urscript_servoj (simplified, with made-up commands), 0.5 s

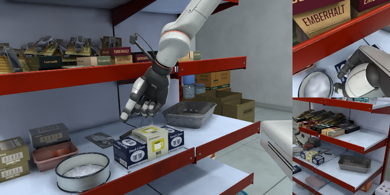R joints -73 15 122 -40 13 118, 222 589 188, -35 56 -75, 92 6 -39, 4, tips 22 48 177, 22 84 178, 9 62 105, -14 57 94, -31 56 85. Torso joints 504. Camera -472 402 390, 97 16 -19, 15 -99 -5
servoj([-1.2766, 0.2643, 2.1368, -0.6910, 0.2308, 2.0665])
rq_move(247)
set_thumb([0.022, 0.048, 0.177])
set_index([0.022, 0.084, 0.178])
set_middle([0.009, 0.062, 0.105])
set_ring([-0.014, 0.057, 0.094])
set_little([-0.031, 0.056, 0.085])
set_torso([0.504])

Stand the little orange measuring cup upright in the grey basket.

servoj([-1.2313, 0.3865, 2.0809, -0.5867, -0.0068, 1.9490])
set_thumb([0.022, 0.048, 0.176])
set_index([0.022, 0.085, 0.179])
set_little([-0.030, 0.056, 0.085])
